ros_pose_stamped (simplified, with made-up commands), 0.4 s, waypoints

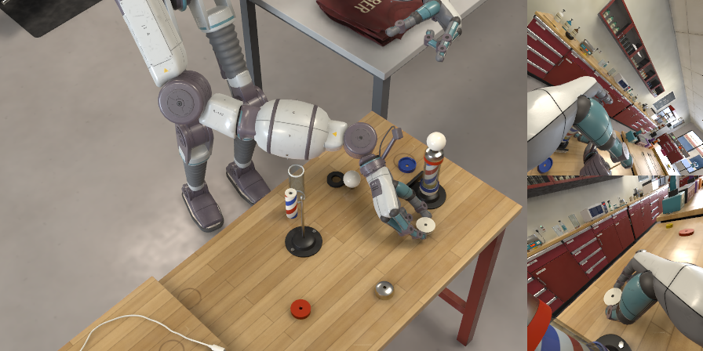R 865 146 24, 61 51 -61, 64 -76 0, 23, tips 22 27 153, 23 87 154, 9 54 90. L 634 275 363, 26 -96 -10, -97 -26 -2, 83, tips 21 14 152, 22 -125 154, 8 -54 93. Base. Camera 1676 -664 1565, -57 28 -77, 51 86 -6
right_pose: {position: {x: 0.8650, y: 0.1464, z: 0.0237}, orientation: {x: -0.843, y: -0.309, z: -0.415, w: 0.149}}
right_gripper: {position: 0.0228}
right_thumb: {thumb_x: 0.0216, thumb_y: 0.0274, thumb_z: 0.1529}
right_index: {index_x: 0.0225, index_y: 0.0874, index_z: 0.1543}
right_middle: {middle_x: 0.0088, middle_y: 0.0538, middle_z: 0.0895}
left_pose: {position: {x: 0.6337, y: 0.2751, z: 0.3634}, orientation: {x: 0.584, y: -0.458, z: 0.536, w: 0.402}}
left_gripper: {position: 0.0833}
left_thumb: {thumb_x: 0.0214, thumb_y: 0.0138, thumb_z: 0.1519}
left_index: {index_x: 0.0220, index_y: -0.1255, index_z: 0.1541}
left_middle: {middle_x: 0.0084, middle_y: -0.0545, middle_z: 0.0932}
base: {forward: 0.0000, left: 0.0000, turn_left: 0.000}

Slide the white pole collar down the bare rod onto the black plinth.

right_pose: {position: {x: 0.8508, y: 0.1175, z: 0.0766}, orientation: {x: -0.831, y: -0.340, z: -0.409, w: 0.164}}
right_gripper: {position: 0.0067}
right_thumb: {thumb_x: 0.0225, thumb_y: 0.0462, thumb_z: 0.1490}
right_index: {index_x: 0.0244, index_y: 0.0694, index_z: 0.1505}
right_middle: {middle_x: 0.0088, middle_y: 0.0542, middle_z: 0.0830}
left_pose: {position: {x: 0.6336, y: 0.2749, z: 0.3636}, orientation: {x: 0.584, y: -0.458, z: 0.536, w: 0.402}}
left_gripper: {position: 0.0835}
left_thumb: {thumb_x: 0.0213, thumb_y: 0.0135, thumb_z: 0.1519}
left_index: {index_x: 0.0218, index_y: -0.1296, index_z: 0.1525}
left_middle: {middle_x: 0.0082, middle_y: -0.0543, middle_z: 0.0936}
base: {forward: 0.0002, left: 0.0000, turn_left: 0.000}
